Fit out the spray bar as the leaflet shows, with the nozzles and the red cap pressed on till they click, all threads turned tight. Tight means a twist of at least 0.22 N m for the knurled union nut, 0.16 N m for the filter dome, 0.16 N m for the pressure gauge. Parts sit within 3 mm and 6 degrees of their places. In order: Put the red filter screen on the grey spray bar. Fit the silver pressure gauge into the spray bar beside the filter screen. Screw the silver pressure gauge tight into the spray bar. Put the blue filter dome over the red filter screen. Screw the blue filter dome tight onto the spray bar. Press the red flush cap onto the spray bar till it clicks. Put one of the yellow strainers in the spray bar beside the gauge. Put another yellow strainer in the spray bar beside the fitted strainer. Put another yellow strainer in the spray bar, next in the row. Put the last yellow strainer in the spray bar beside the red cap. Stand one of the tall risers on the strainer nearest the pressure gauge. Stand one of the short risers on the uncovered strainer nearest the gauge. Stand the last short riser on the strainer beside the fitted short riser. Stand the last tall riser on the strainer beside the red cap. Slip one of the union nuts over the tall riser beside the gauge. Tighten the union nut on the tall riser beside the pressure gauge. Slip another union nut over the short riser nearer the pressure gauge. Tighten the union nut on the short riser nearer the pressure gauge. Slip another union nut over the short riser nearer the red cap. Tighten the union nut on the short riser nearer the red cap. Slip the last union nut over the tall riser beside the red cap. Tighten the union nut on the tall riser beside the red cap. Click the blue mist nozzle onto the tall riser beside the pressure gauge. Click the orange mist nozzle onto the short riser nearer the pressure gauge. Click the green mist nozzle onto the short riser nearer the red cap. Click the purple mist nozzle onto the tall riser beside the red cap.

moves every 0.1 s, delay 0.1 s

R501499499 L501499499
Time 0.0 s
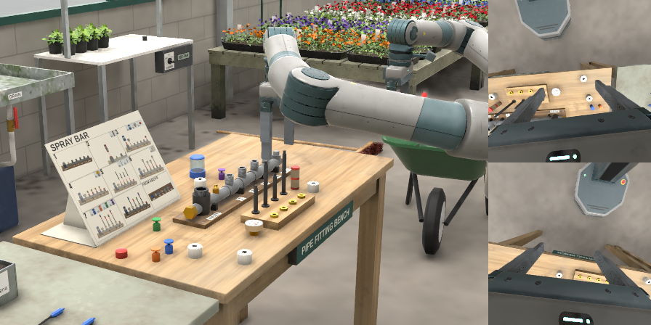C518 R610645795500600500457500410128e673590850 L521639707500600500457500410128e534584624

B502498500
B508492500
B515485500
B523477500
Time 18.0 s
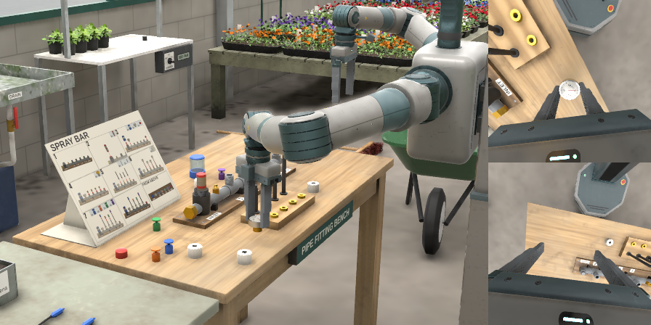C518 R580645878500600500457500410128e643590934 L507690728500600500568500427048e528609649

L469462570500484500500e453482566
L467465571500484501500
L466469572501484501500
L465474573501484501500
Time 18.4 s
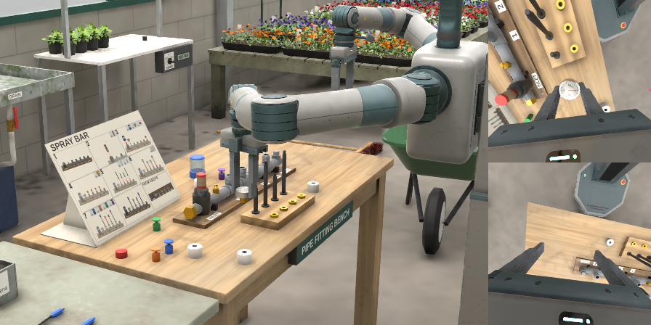C518 R580645878500600500457500410128e643590934 L497678751500600500580499440048e513604671

L464482574501483501500
L465491574500482501500e474496578
L469506567500483501500e480502572
L475517557501485501500e486507561
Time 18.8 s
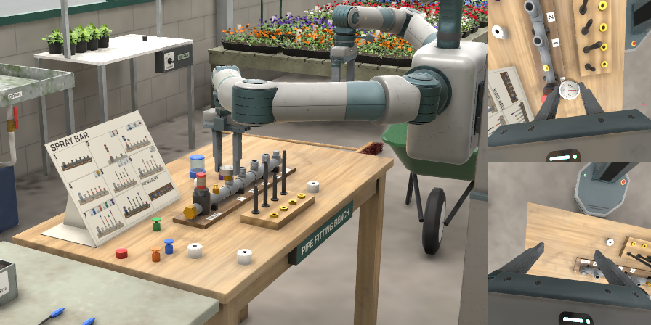C518 R580645878500600500457500410128e643590934 L485673774501600500590499457048e504602695

L483523540501489501500
L489521524501492501500
L495513511
L498506503
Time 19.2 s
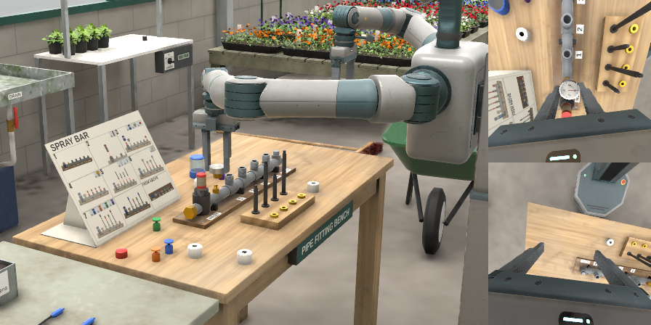C518 R580645878500600500457500410128e643590934 L479680788501600500595499468048e502605706

hold
hold
hold
hold
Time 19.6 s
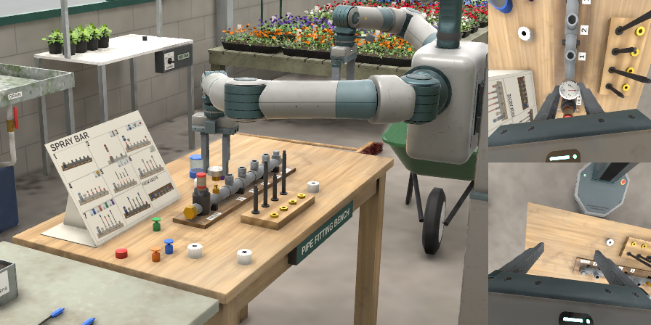C518 R580645878500600500457500410128e643590934 L478681788500600500595500469048e502605706

hold
L501503499
L501507499
L500510500
L500511500
L500512499
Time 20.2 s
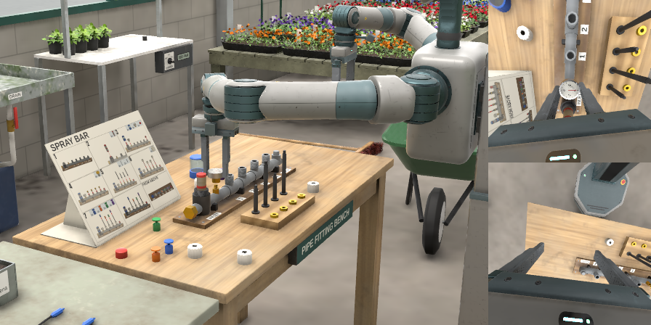C518 R580645878500600500457500410128e643590934 L478683788500600500595500469048e502607707

L501511499500500501500
L501508499
L501505500500502500500
L501503500500514500500
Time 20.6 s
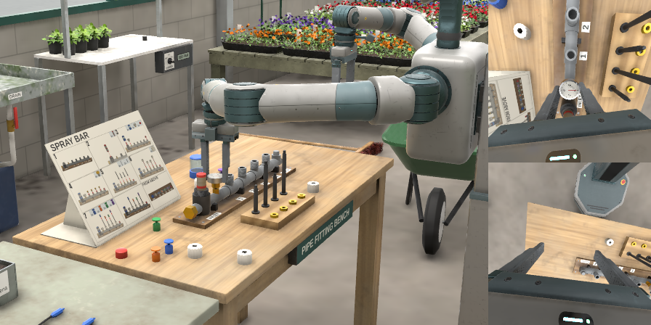C518 R580645878500600500457500410128e643590934 L478686788500600500595500469048e502608707

L501503500500530500500
L501503500500549500500e500501501
L501503500500562500500
L501503500500570500500
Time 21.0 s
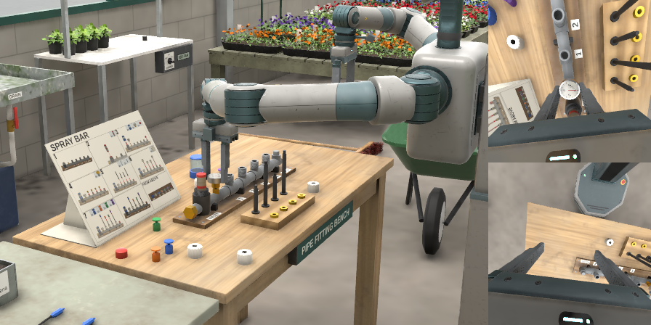C518 R580645878500600500457500410128e643590934 L478686788500600500579500438048e502608707

L501503500500574500500e500501501
L501503500500575500500
L501502500500575500500
L501502500500575500500e500501501
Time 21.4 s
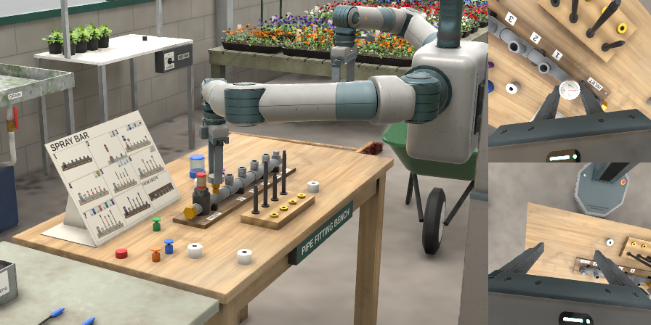C518 R580645878500600500457500410128e643590934 L478686788500600500510500400048e502608707

L502502499500575500500
L502502499500576500500
L501502499500576501500e500502501
L501501499500576501500
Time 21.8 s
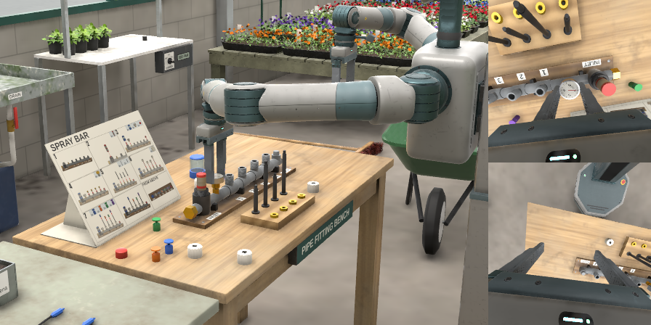C518 R580645878500600500457500410128e643590934 L478686788500600500433500426048e502608707

L501501499500575501500
L501501499500575501500e499500502
L501501499500575501500
L501501499500576501500
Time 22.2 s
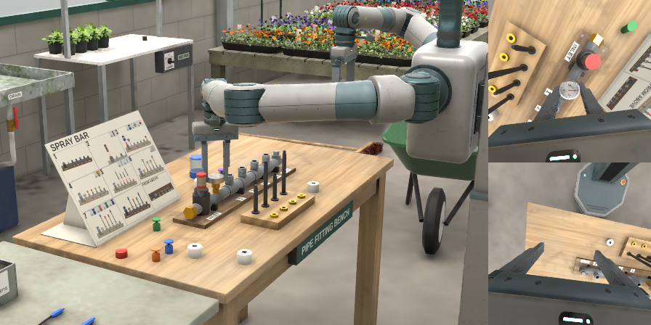C518 R580645878500600500457500410128e643590934 L478686788500600500401500511048e502608707

L501501499500576501500e500502501
L501501499500576501500
L501501499500575500500e500500501
L501501499500575500500
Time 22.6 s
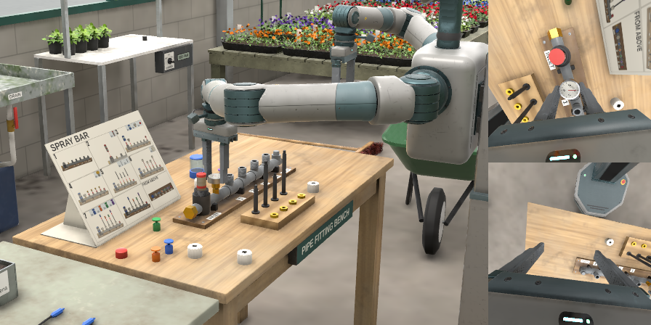C518 R580645878500600500457500410128e643590934 L478687788500600500434500575048e502608707

L500501499500575500500
L500501499500575500500e500502501
L500501499501576500500
L500501499501575500500e499498502
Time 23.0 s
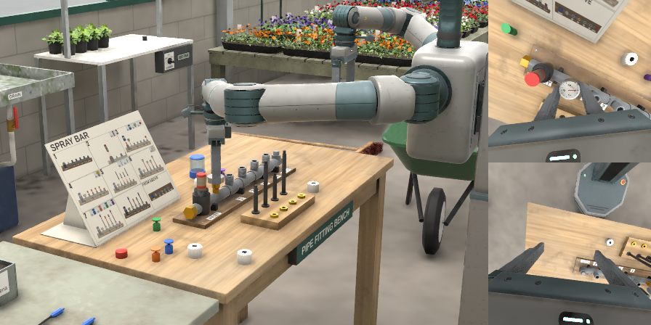C518 R580645878500600500457500410128e643590934 L478687788500600500511500599048e502609707

L500501500500568500500
L500501500500557500500
L501501500501539500500
hold
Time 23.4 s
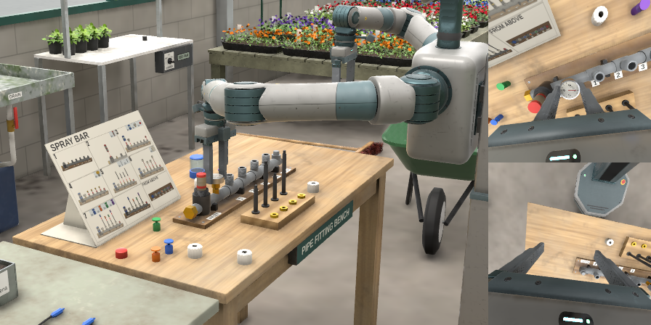C518 R580645878500600500457500410128e643590934 L478687788500600500574500567048e502608707

hold
hold
hold
L501501500500501500500
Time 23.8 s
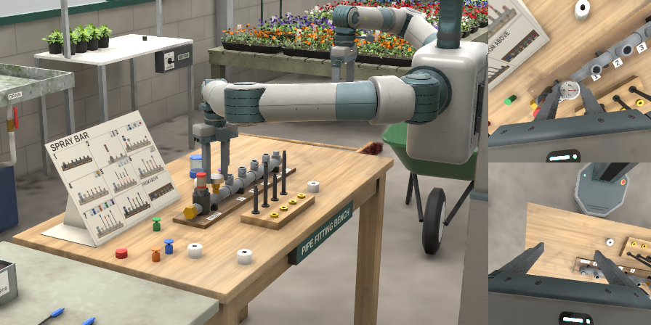C518 R580645878500600500457500410128e643590934 L478687788500600500582500558048e502608707

hold
hold
L501501500500500500512
hold
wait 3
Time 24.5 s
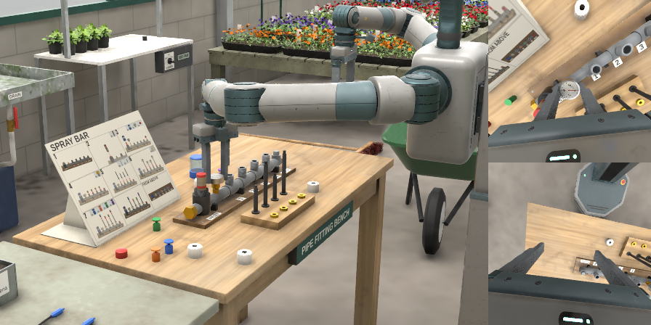C518 R580645878500600500457500410128e643590934 L478687788500600500582500557060e501608707

hold
L501498499501494500500
L501497499501480500500
L500498499500463500500
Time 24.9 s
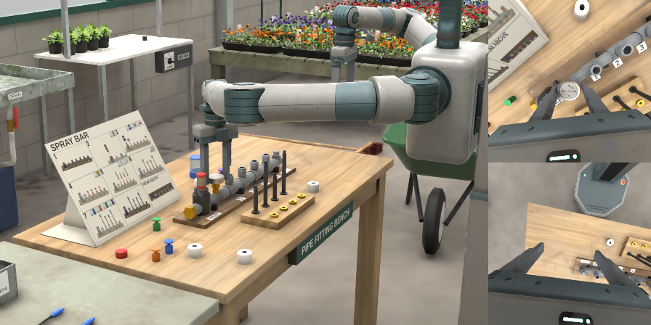C518 R580645878500600500457500410128e643590934 L478687788500600500580500560060e502608707

L500498499500446500500e499498503
L500499499500435500500
L501498499500429500500
L501499499500426500500
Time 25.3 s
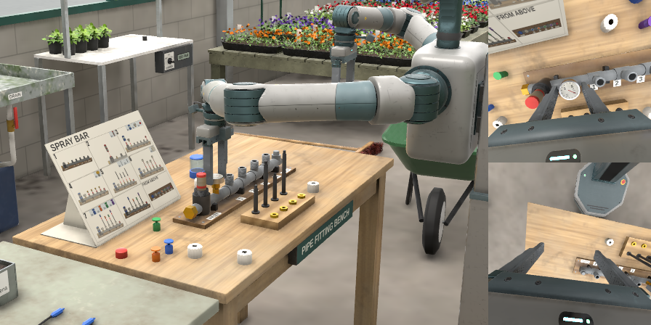C518 R580645878500600500457500410128e643590934 L478687788500600500533500594060e502608707

L501499499500426500500e500502501
L501499499500425500500
L501499499500425500500e499498503
L501499499500425500500
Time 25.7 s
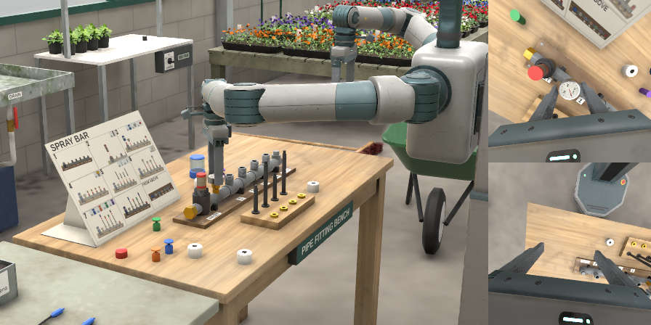C518 R580645878500600500457500410128e643590934 L478687788500600500452500588060e502608707

L501499500500426500500
L501499500500426500500
L501499499500426500500e499499503
L501499499500425500500
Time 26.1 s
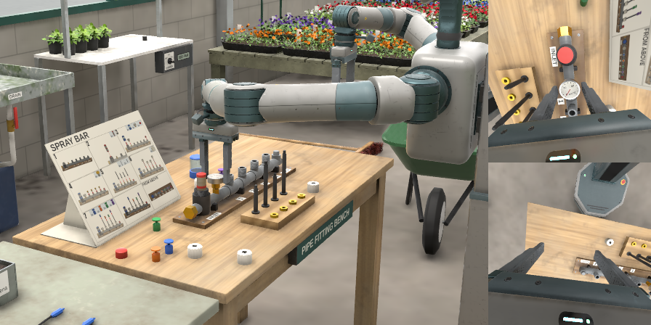C518 R580645878500600500457500410128e643590934 L478687788500600500403500524060e502608707

L501499499500425500500
L501499499500426500500
L501499499500426500500e499499502
L500499499500426500500
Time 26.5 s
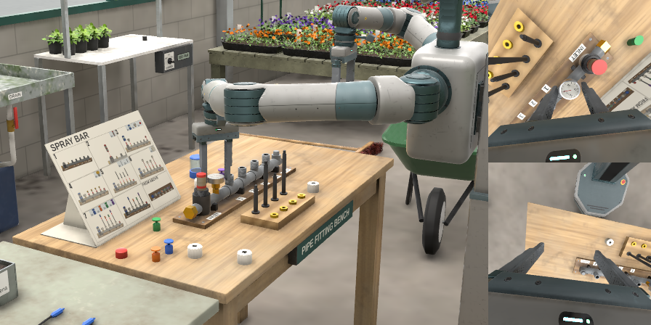C518 R580645878500600500457500410128e643590934 L478687788500600500417500444060e502608707

L500499499501425500500
L501499499501425500500
L501499499501425500500e499500502
L501499499500426500500
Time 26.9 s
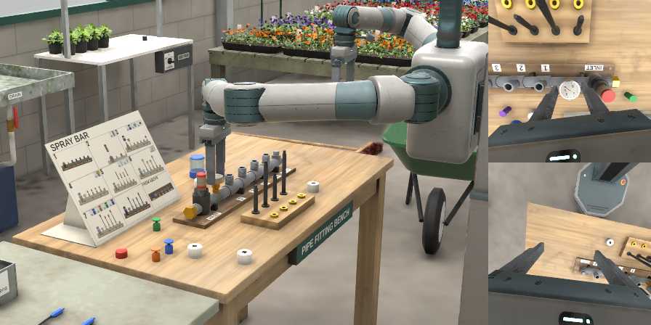C518 R580645878500600500457500410128e643590934 L478686788500600500487500401060e502608706

L501499500500430500500
L501499500500438500500
L501499500500452500460
L501500499501470500460
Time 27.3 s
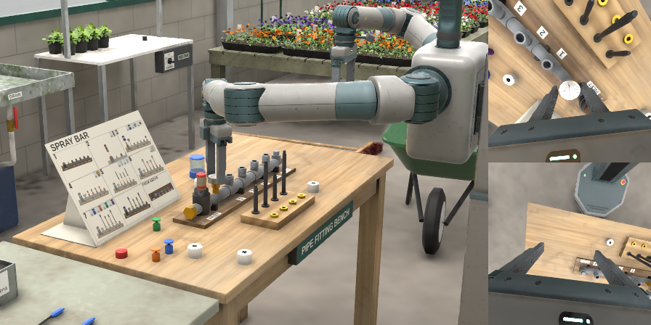C518 R580645878500600500457500410128e643590934 L478686788500600500563500423055e502608707

L501500499501486500460e499498502
L500500499500495500490
L500500499500499500490
L500500499500500500490
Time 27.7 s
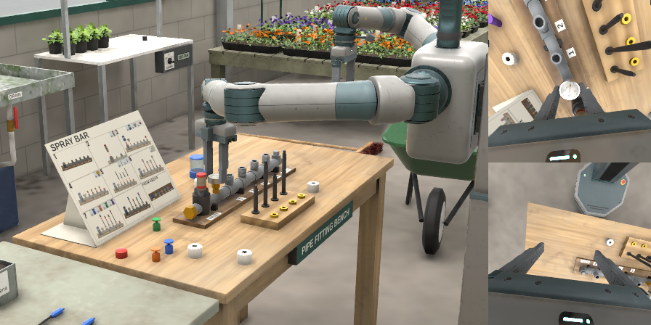C518 R580645878500600500457500410128e643590934 L478686788500600500573500431049e502607707

L500500499501507500500
L500501499500520500500
L500501499500538500500
L500501499500554500500
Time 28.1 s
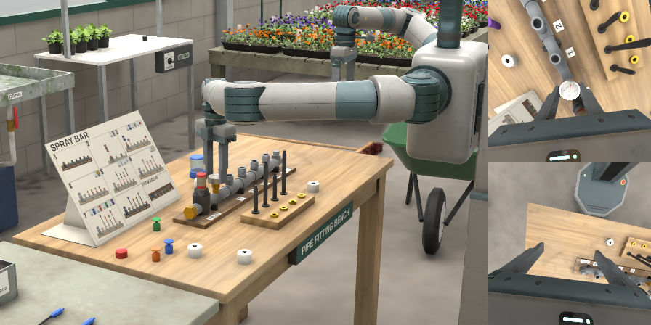C518 R580645878500600500457500410128e643590934 L478686788500600500559500419049e502608707

L500501499500566500500e500501500
L500501499500572500500
L500501499500574500500
L500501499500575500500
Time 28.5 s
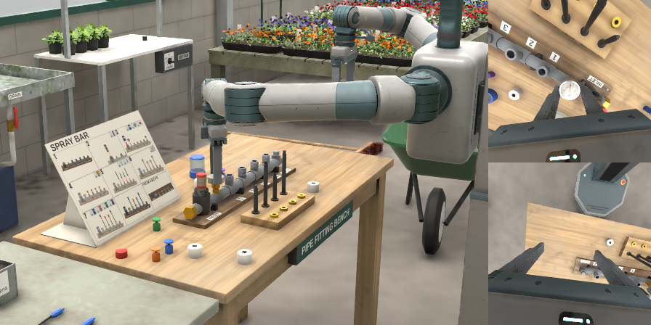C518 R580645878500600500457500410128e643590934 L479686788500600500499500400049e502608707

L500501499500575500500e499500502
L500501500500576500500
L500501500500576500500
L500501500500576500500
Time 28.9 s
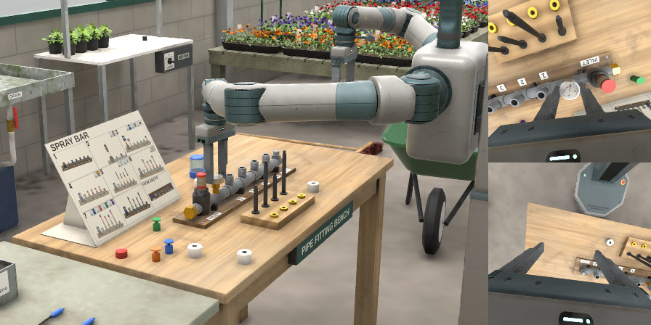C518 R580645878500600500457500410128e643590934 L478687788500600500425500434049e502608707

L501501500500575500500e499500503
L501501500500575500500
L501501500500575500500
L501501500500576500500e500500501
